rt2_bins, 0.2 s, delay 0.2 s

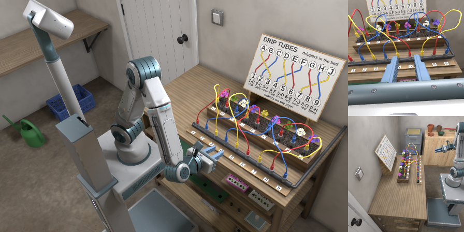R 222 -370 255, 94 0 -35, 0 -100 0, 30. Base. Camera -359 -851 1149, 46 57 -68, 72 -69 -9

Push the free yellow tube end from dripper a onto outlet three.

1 128 128 128 128 128 128 186 128 128 128
